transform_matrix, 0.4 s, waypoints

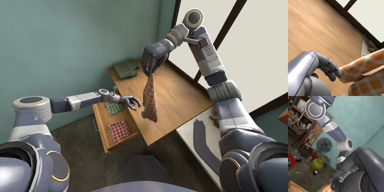R 431 -21 1247, -22 35 -91, -48 78 41, 0, tips 11 42 123, 21 48 125, 4 47 125, -13 47 122, -27 49 109. L 459 48 932, -59 -73 -34, -81 52 29, 33, tips 15 -22 124, 23 -71 125, 6 -71 125, -10 -40 66, -21 -39 60. Base. Head 0 52. Camera 110 1 1507, 61 0 -79, 0 -100 0
right matrix: -0.850 -0.479 -0.219 0.431 -0.526 0.776 0.348 -0.021 0.004 0.411 -0.912 1.247; gripper: 0.000; thumb: 0.011 0.042 0.123; index: 0.021 0.048 0.125; middle: 0.004 0.047 0.125; ring: -0.013 0.047 0.122; little: -0.027 0.049 0.109
left matrix: 0.035 -0.805 -0.592 0.459 -0.449 0.517 -0.729 0.048 0.893 0.291 -0.343 0.932; gripper: 0.033; thumb: 0.015 -0.022 0.124; index: 0.023 -0.071 0.125; middle: 0.006 -0.071 0.125; ring: -0.010 -0.040 0.066; little: -0.021 -0.039 0.060
base: 0.000 0.000 0.000
head: 0.001 0.906

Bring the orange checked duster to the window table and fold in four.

right matrix: -0.850 -0.479 -0.219 0.431 -0.527 0.776 0.347 -0.021 0.004 0.411 -0.912 1.247; thumb: 0.020 0.078 0.104; index: 0.018 0.027 0.114; middle: 0.005 0.036 0.119
left matrix: 0.271 -0.786 -0.556 0.434 -0.594 0.318 -0.739 0.024 0.757 0.531 -0.381 0.925; index: 0.023 -0.070 0.125; middle: 0.006 -0.070 0.125
